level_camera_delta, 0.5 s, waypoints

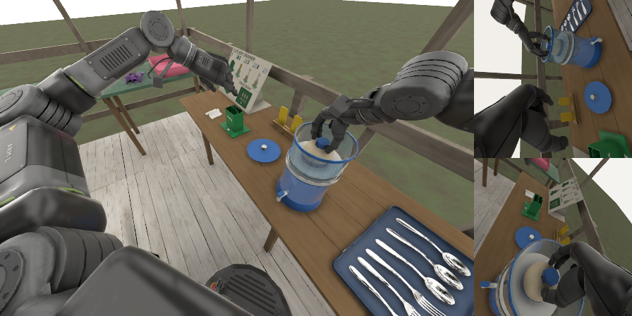R 234 307 329, 1 100 -1, -16 1 99, 44, tips 15 17 124, 24 76 125, 6 77 125, -10 40 66, -22 39 59. L -49 244 517, 27 80 54, -90 0 44, 45, tips 15 -6 125, 15 -87 126, 6 -44 74, -10 -41 65, -22 -39 60. Base. Head 24 45. Camera 575, -2 75 67, 100 2 0

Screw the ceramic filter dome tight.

R500499501500391501501t500500500m500500500r500500500l500500499 L500500500t500500500i500500500m500500500r500500499l500500500 B500500500
